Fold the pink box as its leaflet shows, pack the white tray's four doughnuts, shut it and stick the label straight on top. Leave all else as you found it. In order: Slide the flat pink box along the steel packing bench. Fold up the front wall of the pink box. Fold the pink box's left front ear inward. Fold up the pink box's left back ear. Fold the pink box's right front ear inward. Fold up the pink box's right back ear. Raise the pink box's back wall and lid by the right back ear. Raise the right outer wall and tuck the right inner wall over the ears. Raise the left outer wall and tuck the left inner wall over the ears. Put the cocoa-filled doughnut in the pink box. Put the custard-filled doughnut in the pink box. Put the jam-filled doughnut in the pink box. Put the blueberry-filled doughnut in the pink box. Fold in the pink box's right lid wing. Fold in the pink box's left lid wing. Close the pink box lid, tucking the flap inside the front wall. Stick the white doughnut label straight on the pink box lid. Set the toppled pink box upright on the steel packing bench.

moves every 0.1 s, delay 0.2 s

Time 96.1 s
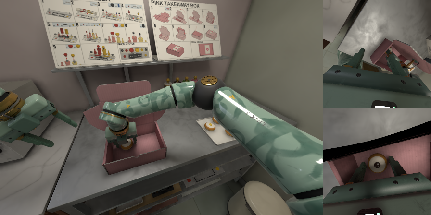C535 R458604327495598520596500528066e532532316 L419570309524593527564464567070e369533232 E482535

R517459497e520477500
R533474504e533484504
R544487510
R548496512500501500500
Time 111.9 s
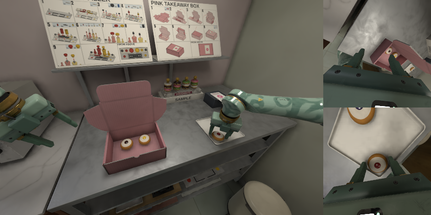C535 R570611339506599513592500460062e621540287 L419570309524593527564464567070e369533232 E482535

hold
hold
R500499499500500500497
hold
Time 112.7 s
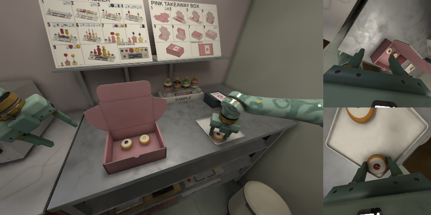C535 R569611339506599513592500460055e621540287 L419570309524593527564464567070e369533232 E482535

hold
hold
R500499500500500500497
R500499500500500500496
hold
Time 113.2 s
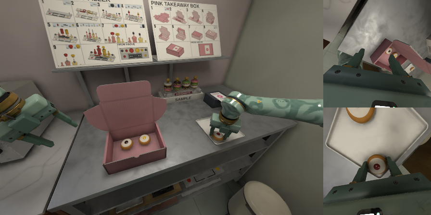C535 R569611339506599513592500460052e621540287 L419570309524593527564464567070e369533232 E482535

R500496499
R499478499
R495459499500500500497
R480459500500496500496
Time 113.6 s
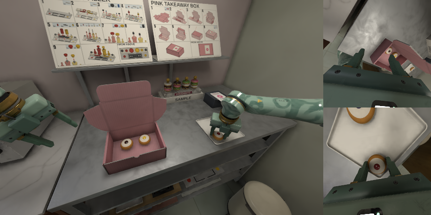C535 R569607339506599513592500460049e621540287 L419570309524593527564464567070e369533232 E482535

R464470502500493500500e483479521
R454480503501491500500e474479526
R450486503501490500500e470483529
R449489503501490500500e467485528
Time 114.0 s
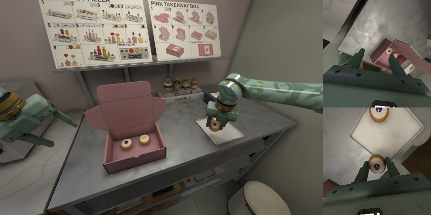C535 R555594341505599514595500469046e614532294 L419570309524593527564464567070e369533233 E482535

R448489502501490500500e464486527
R448490499501490500500e463487524
R449493495501491501500e463488520
R450495489501491501500e465492518
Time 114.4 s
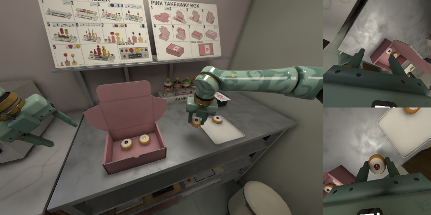C535 R530589341503599516599500485046e598526306 L419570309524593527564464567070e369533232 E482535

R452496484501490500500
R451497480501490501500
R452499478501490501500
R454499477501490500500
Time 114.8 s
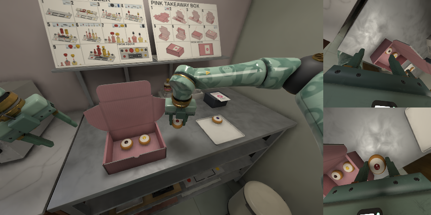C535 R511587335500598518600500498046e581522313 L419570309524593527564464567070e369533232 E482535

R454499477501490500500
R453500477501490501500
R453499478501491501500
R453499478501491500500
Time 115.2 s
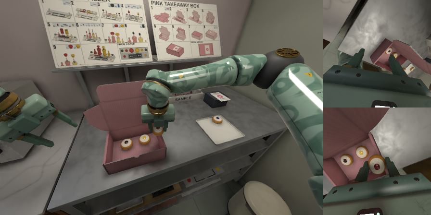C535 R487587324497598519599500515046e562520317 L419570309524593527564464567070e369533232 E482535

R453500478501490501500
R453505479501492501500
R458510482501495501500
R474507489
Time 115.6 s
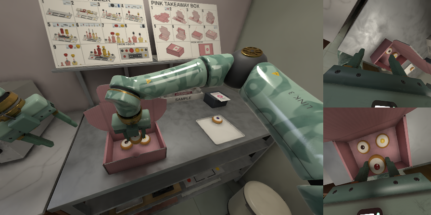C535 R467589315495598520596500527046e542521316 L419570309524593527564464567070e369533232 E482535

R492502497500499500500
hold
R501500500500500501500
hold
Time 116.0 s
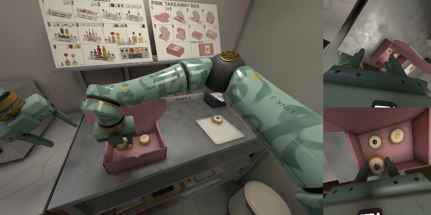C535 R462590313495598520596499529046e535522314 L419570309524593527564464567070e369533232 E482535

hold
R501516500
R501533500
R500540501
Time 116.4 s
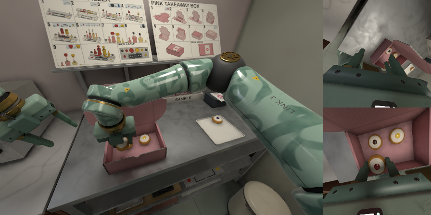C535 R462593313494598520596500528046e535524315 L419570309524593527564463567070e369533233 E482535

R500538501
R500529500
R500518499
R500509499
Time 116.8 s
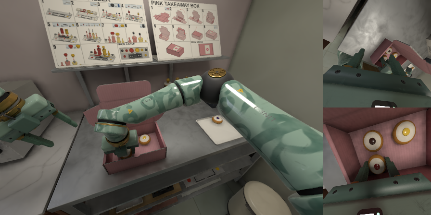C535 R462609313494598520596500529046e533533316 L419570309524593527564464567070e369533232 E482535

hold
hold
R501499499500500500520
hold
